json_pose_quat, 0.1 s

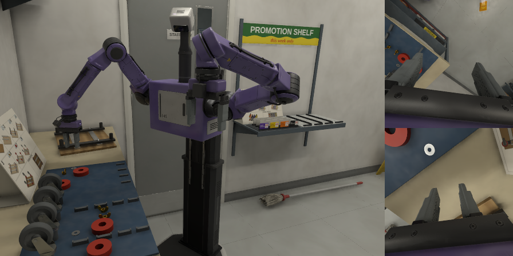R 414 -412 102, 0 -1 -100, 58 -81 0, 38. L 437 392 357, 0 0 -100, 0 100 0, 94. Base. Camera 1041 805 550, -76 -58 -27, -61 79 2
{"right": {"position": [0.414, -0.412, 0.102], "rotation": [0.003, 0.952, 0.306, -0.002], "gripper": 0.038}, "left": {"position": [0.437, 0.392, 0.357], "rotation": [0.000, 0.000, -1.000, 0.000], "gripper": 0.094}, "base": [0.000, 0.000, 0.000]}

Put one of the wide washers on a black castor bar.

{"right": {"position": [0.450, -0.357, 0.089], "rotation": [-0.001, 0.935, 0.355, -0.001]}, "left": {"position": [0.437, 0.392, 0.358]}}
